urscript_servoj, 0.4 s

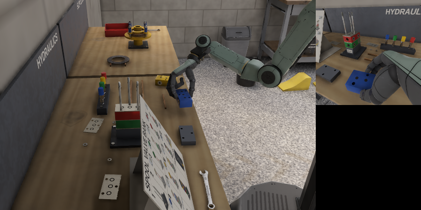R joints 24 15 91 48 -95 -24, 577 -13 82, -22 52 -82, 93 38 -1, 49, tips 18 22 148, 30 90 150, 8 91 150, -13 51 68. Torso joints 672. Base. Camera 392 1202 733, 21 -84 -50, -97 -24 1
servoj([0.4154, 0.2606, 1.5894, 0.8425, -1.6666, -0.4265])
rq_move(146)
set_thumb([0.018, 0.022, 0.148])
set_index([0.030, 0.090, 0.150])
set_middle([0.008, 0.091, 0.150])
set_ring([-0.013, 0.051, 0.068])
set_torso([0.672])
set_base([0.000, 0.000, 0.0000])

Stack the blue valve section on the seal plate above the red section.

servoj([0.4133, 0.2532, 1.6218, 0.8434, -1.6671, -0.3895])
rq_move(179)
set_thumb([0.025, 0.063, 0.135])
set_index([0.028, 0.068, 0.145])
set_middle([0.007, 0.071, 0.143])
set_ring([-0.013, 0.052, 0.067])
set_base([0.000, 0.000, 0.0002])
